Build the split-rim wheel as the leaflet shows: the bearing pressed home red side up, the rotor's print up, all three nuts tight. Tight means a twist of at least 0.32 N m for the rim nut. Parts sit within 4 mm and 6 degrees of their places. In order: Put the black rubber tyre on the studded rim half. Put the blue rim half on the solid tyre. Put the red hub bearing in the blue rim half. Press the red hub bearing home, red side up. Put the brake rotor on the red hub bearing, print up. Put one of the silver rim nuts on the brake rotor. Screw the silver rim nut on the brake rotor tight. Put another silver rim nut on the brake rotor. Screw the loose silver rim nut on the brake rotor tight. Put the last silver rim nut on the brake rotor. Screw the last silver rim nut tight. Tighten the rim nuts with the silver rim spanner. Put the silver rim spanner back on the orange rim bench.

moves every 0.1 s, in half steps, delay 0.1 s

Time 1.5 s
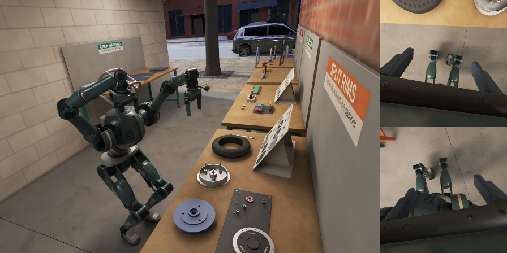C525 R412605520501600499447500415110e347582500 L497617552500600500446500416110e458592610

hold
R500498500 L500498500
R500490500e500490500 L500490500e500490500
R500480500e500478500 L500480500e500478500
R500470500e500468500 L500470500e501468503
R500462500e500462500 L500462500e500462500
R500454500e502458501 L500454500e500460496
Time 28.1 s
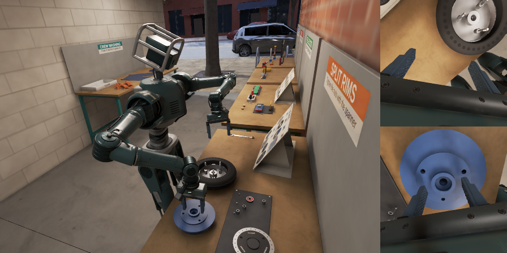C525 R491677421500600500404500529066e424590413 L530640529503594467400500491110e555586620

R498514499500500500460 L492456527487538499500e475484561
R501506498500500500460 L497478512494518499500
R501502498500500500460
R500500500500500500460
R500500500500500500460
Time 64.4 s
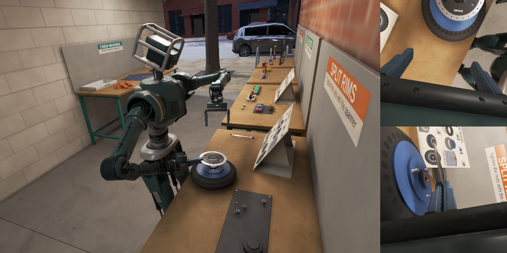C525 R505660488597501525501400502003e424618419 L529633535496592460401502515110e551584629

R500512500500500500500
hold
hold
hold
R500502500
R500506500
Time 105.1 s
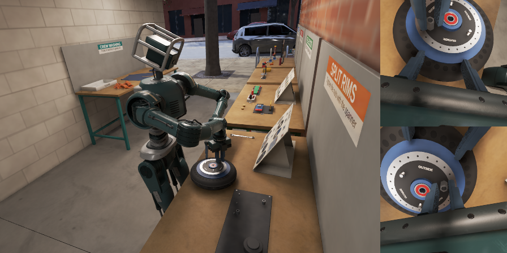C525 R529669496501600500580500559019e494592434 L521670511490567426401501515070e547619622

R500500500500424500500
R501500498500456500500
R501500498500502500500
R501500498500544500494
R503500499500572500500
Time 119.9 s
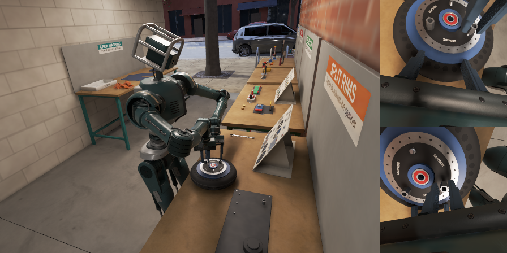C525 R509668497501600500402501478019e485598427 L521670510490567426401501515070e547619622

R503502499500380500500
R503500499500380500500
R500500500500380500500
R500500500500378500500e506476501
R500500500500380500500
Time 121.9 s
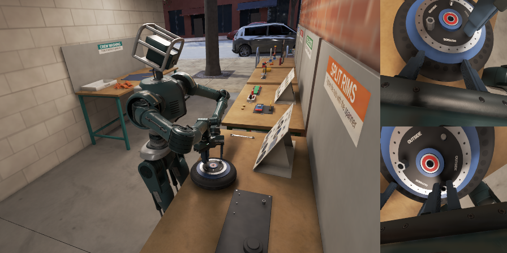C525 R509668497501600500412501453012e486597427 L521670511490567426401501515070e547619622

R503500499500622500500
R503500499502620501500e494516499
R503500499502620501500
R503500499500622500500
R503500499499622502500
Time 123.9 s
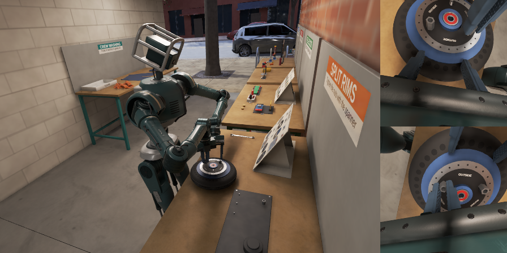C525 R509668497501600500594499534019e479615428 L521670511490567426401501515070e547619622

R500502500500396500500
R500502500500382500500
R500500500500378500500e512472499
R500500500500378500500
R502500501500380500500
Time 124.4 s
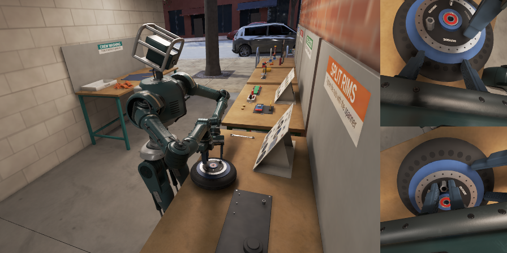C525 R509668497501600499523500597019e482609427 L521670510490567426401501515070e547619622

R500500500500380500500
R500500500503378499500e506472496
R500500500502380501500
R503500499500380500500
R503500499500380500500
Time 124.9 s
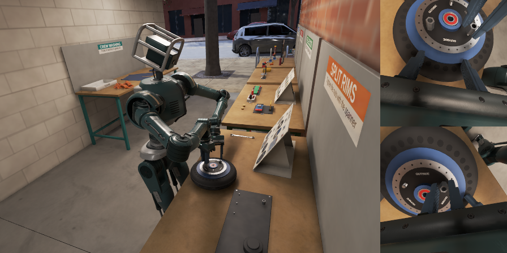C525 R509668497501600500422501563019e484602427 L521670510490567426401501515070e547619622

R500500500500378500500e510474502
R500502500500378500500
R502500501501378498500
R503500499502380501500
R501500498500380500500e507476503
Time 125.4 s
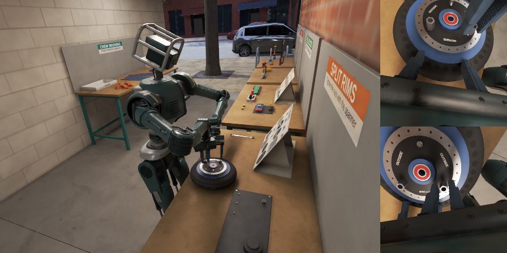C525 R509668497501600500410501457019e486597428 L521670511490567426401501515070e547619622

R500500500500380500500
R500500500500378500500
R502502501500378500500
R503502499500380500500e510474507
R501500498500380500500
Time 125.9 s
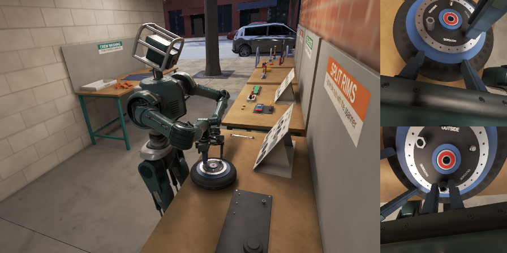C525 R509668497501600500500500400019e488590429 L521670510490567426401501515070e547619622

R500498500500386500489
R500500500500412500500
R501502498500450500500
R501502498500506500500
R503502499500558500500
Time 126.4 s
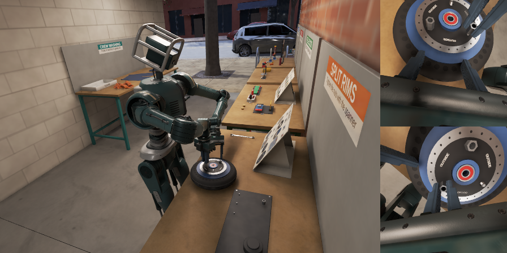C525 R509668497501600500568499427013e489588429 L521670511490567426401501515070e547619622

R503502499499594502500
R503502499499612502496e495518496
R503502499500620500500
R503502499500622500500
R503502499500622500500e495518498
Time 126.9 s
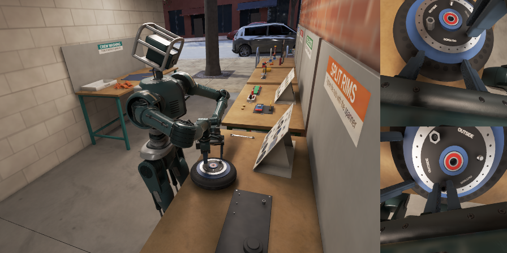C525 R509668497501600499481500402013e487593428 L521670511490567426401501515070e547619622

R503502499500620500500
R503502499500620500500
R503502499500622500500
R503502499500622500500
R501502498500620500500
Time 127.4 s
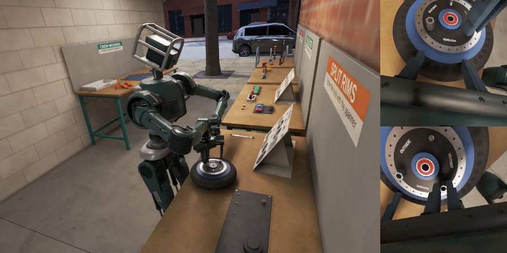C525 R509668497501600500403501475013e485599427 L521670511490567426401501515070e547619622

R501502498500620500500e495518502
R503502499499620502500
R503502499499620502500
R503502499500622500500
R501502498500622500500
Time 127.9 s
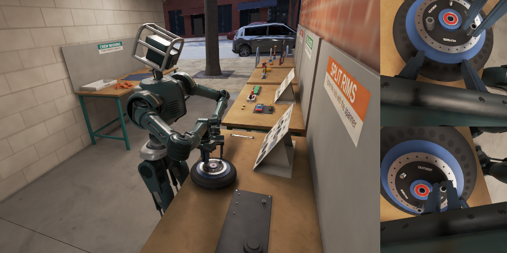C525 R509668497501600500435501576013e483605427 L521670511490567426401501515070e547619622

R501502498500620500500e493518501
R501502498499620502500
R503502499499622502500
R503502499500622500500
R503502499500620500500
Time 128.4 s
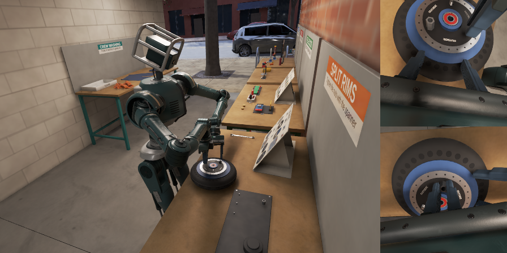C525 R509668497501600500541500591012e480611427 L521670511490567426401501515070e547619622

R503502499499620502500
R501502498500612500500
R501502498500572500500e495510502
hold
hold
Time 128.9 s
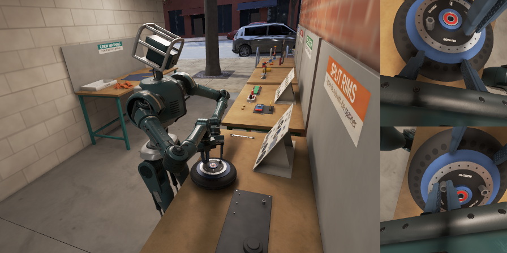C525 R509668497501600500596499527012e479616428 L521670511490567426401501515070e547619622

hold
R503502499500484500510
R503502499500462500507
R501502498500426500500
R500500500500396500500
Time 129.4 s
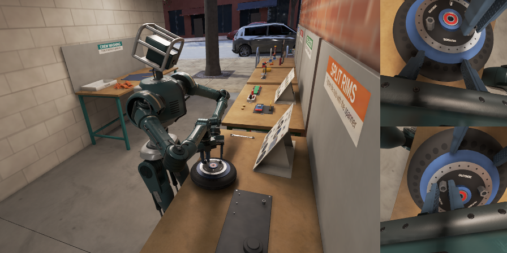C525 R509668497501600500589499545019e479614428 L521670510490567426401501515070e547619622

R500500500500382500500
R502500501500380500500e514470498
R502500501500378500500
R502500501500378500500
R500500500500380500500
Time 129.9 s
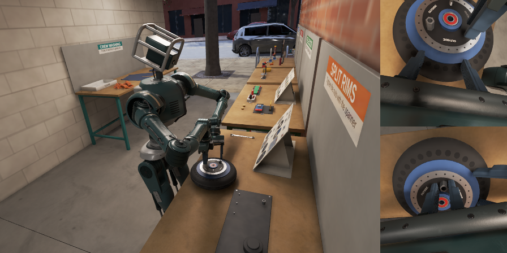C525 R509668497501600499500501600019e482608427 L521670510490567426401501515070e547619622

R500500500502380501500e509472500
R500500500502380501500
R503500499501378498500
R500500500501378498500
R500500500500380500500
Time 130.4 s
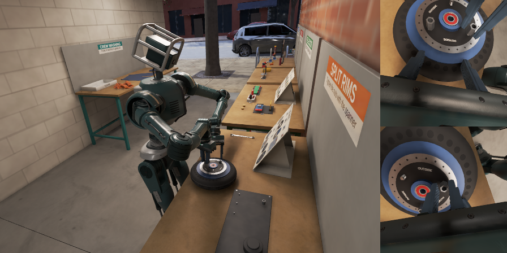C525 R509668497501600500410501543019e484601427 L521670510490567426401501515070e547619622

R500502500500380500500e510474502
R502500501500378500500
R502500501500380500500
R501500498500380500500
R501500498500380500500e507474503
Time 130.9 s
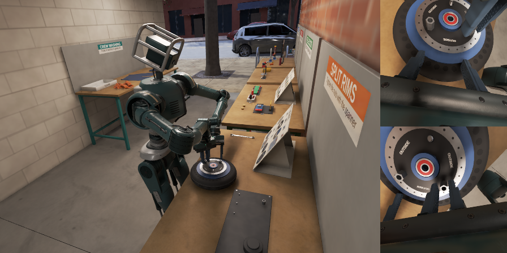C525 R509668497501600500422501438019e486595428 L521670511490567426401501515070e547619622

R500500500500380500500
R502502501500380500500
R501502498500380500500
R501500498500380500500
R500500500500384500489e509478504
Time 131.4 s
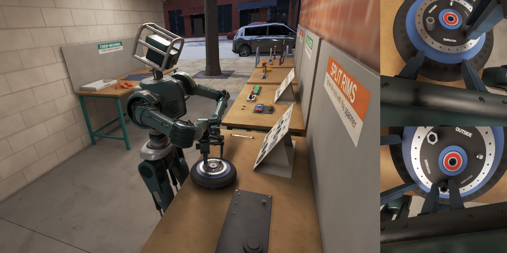C525 R509668497501600500521499402019e488590429 L521670510490567426401501515070e547619622

R502500501500412500500
R503500499500450500500
R501500498500506500500
R501500498500558500500
R501500498499594502500
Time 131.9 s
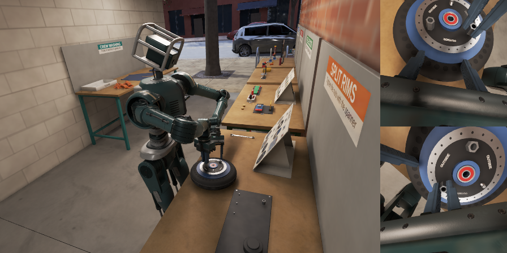C525 R509668497501600500559499420013e489589429 L521670511490567426401501515070e547619622

R501500498499612502496e494514493
R501500498500618500500
R501500498500620500500
R501500498500620500500
R500500500500622500500
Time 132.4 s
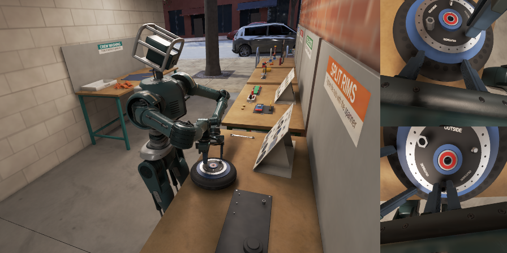C525 R509668497501600500460500408012e487594428 L521670511490567426401501515070e547619622

R500500500500622500500e495516498
R500500500502622501500
R500500500502620501500
R502500501500620500500
R502500501499622502500
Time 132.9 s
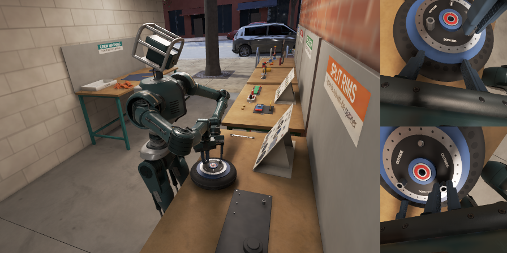C525 R509668497501600500400501496012e485600427 L521670510490567426401501515070e547619622

R503500499500622500500
R503500499500620500500e492520499
R503500499500620500500
R503500499500620500500
R503500499500620500500
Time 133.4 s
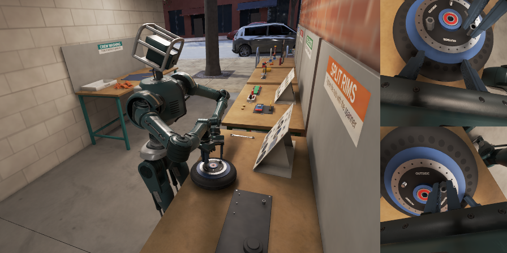C525 R509668497501600500454501589012e482606427 L521670511490567426401501515070e547619622

R503500499500622500500e493518501
R503500499500622500500
R503500499500620500500
R503500499500620500500
R503500499500620500500
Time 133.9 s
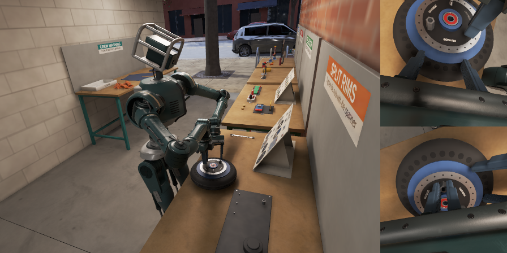C525 R509669497501600500560500580012e480613428 L521670511490567426401501515070e547619622

R503500499500612500500e492520503
R503500499500572500500
R503500499500528500500
hold
hold
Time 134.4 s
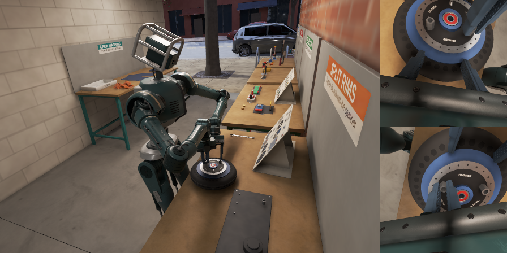C525 R509669497501600500596499526012e479616428 L521670511490567426401501515070e547619622

R503500499500482500510
R503500499500460500507
R500500500500426500500
R500502500500396500500
R500502500500382500500e512470497
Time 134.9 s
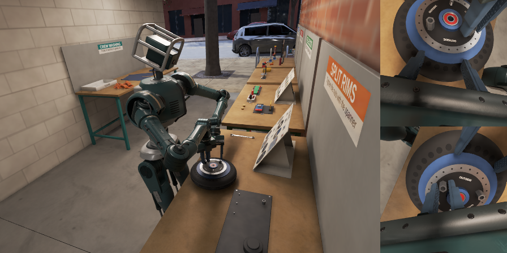C525 R509668497501600499578500562019e480613428 L521670510490567426401501515070e547619622

R500500500500380500500
R500500500502378501500
R500500500502380501500
R501500498500380500500
R503500499500378500500e512470499
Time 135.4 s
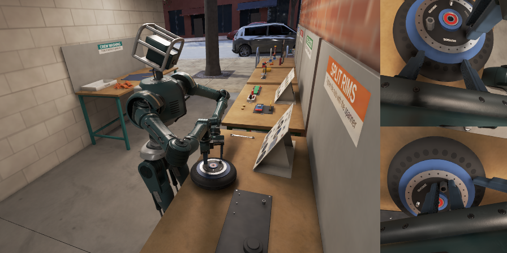C525 R509669497501600500479500598019e482607427 L521670510490567426401501515070e547619622

R502500501500378500500
R500500500501380498500
R500500500500380500500
R501500498500380500500e508476501
R502500501502378501500
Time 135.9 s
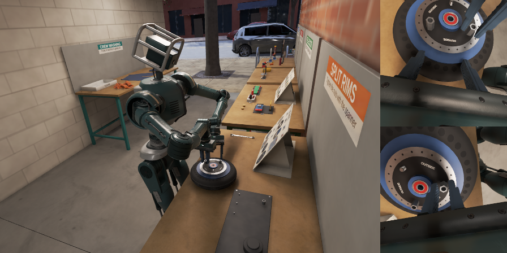C525 R509668497501600499403501523019e485600427 L521670510490567426401501515070e547619622

R500500500500378500500
R501502498500380500500e509476504
R501502498500380500500
R502500501500380500500
R502500501500380500500
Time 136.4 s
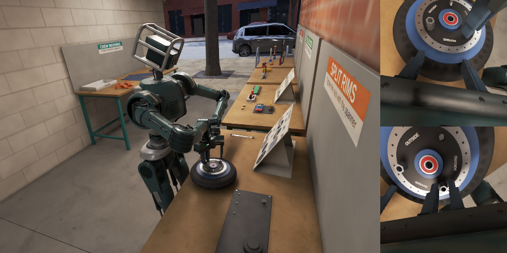C525 R509669497501600499438500422019e487594428 L521670510490567426401501515070e547619622

R500500500500380500500e507476503
R501500498500378500500
R502500501500380500500
R502500501500386500489
R501500498500414500500e505480504
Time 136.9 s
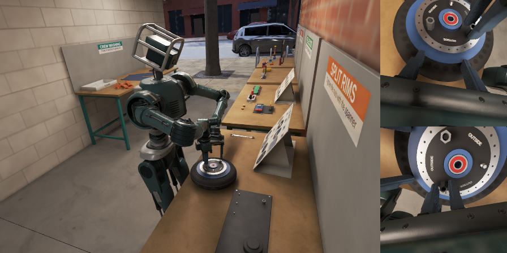C525 R509668497501600500543499410019e489589429 L521670510490567426401501515070e547619622

R501500498500450500500
R501500498500506500500
R501500498499558502500
R501500498499594502496
R500500500500612500500
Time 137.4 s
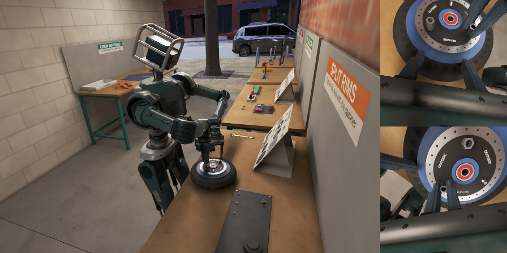C525 R509668497501600499545499411013e489589429 L521670511490567426401501515070e547619622

R500500500500618500500
R500500500502620501500
R500500500500620500500e492520494
R500500500500620500500
R500502500502622501500
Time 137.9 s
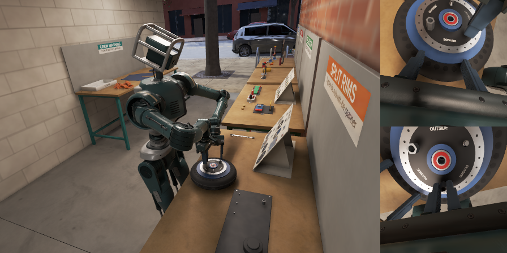C525 R509669497501600499440500420013e487595428 L521670511490567426401501515070e547619622

R500502500502620501500e493516497
R502500501500620500500
R502500501500622500500
R502500501502622501500
R502500501502620501500
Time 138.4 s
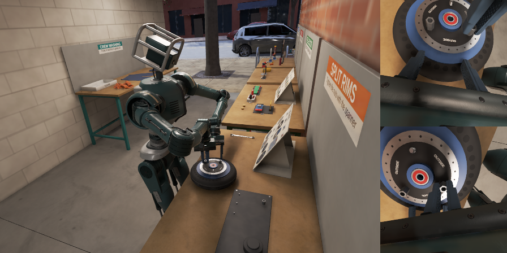C525 R509669497501600499402501519012e484601427 L521670510490567426401501515070e547619622

R502500501500620500500
R502500501500620500500
R502500501500620500500e494518499
R503500499500622500500
R503500499500622500500
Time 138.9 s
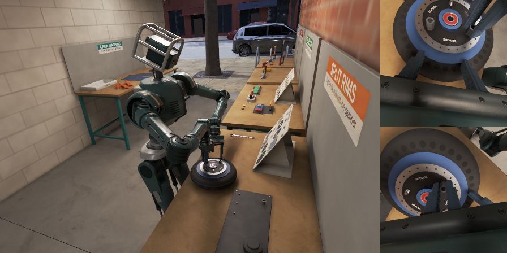C525 R509669497501600500474501597012e482607427 L521670510490567426401501515070e547619622

R503500499500620500500
R503500499500620500500
R503500499500622500500e492522503
R503500499500622500500
R503500499500612500500
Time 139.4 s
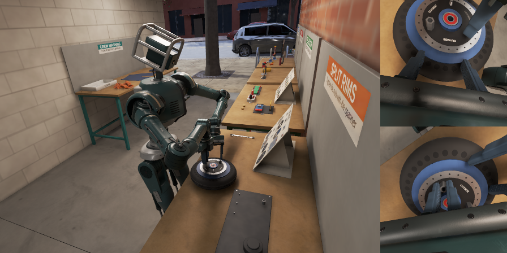C525 R509669497501600499577499564012e480614428 L521670511490567426401501515070e547619622

R503500499502570501500
R503500499502526501500
hold
hold
R501500498500482500510
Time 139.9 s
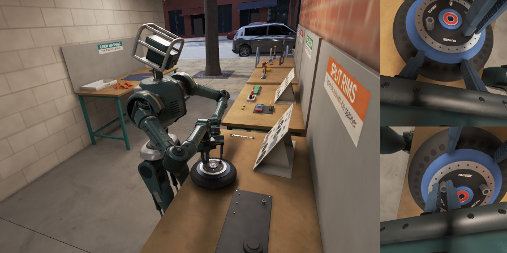C525 R509669497501600500596499527012e479617428 L521670511490567426401501515070e547619622

R501500498500460500507
R500502500500426500500e510478498
R500502500500396500500
R502500501500382500500
R500500500500380500500
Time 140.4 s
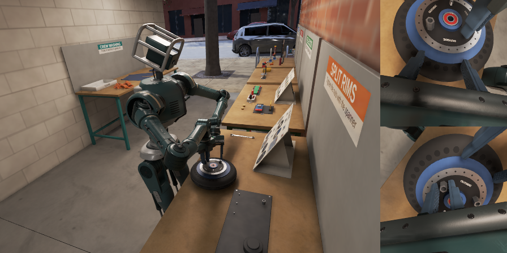C525 R509669497501600500563500578019e481612428 L521670511490567426401501515070e547619622

R500500500500380500500e510472498
R500500500500380500500
R503500499500380500500
R501502498500378500500
R500502500500378500500e511474500
